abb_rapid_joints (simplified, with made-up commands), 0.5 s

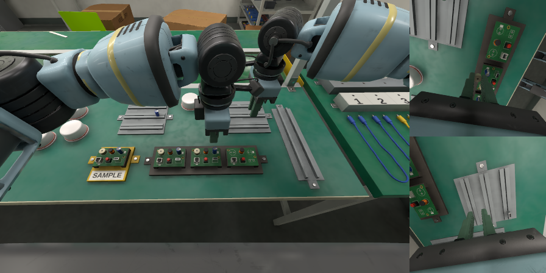R joints 134 31 -97 90 -82 87 -32, 572 -150 66, -1 0 -100, 100 1 -1, 18. L joints 125 10 -83 97 89 -97 -2, 471 -23 72, 1 0 -100, -100 -2 -1, 16. Torso joints 259. Base. Head 0 54. Camera 231 0 399, 58 0 -81, 0 -100 0
T_ROB_R: MoveAbsJ [134.4,30.7,-97.4,89.7,-82.4,87.2,-32.3], v10, fine, tool0;
T_ROB_R: g_MoveTo 18.4;
T_ROB_L: MoveAbsJ [124.9,9.8,-82.9,96.5,89.4,-96.9,-2.0], v10, fine, tool0;
T_ROB_L: g_MoveTo 15.8;
Set_torso [259.3];
Set_base [0.0,0.0,0.0];
Set_head [0.0,54.3];

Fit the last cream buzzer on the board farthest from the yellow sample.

T_ROB_R: MoveAbsJ [131.5,25.5,-97.7,68.5,-83.5,86.9,-48.3], v200, fine, tool0;
T_ROB_L: MoveAbsJ [123.7,1.2,-84.9,92.6,87.5,-95.0,2.6], v150, fine, tool0;
T_ROB_L: g_MoveTo 13.2;
Set_torso [257.6];
Set_base [-0.1,0.0,0.0];
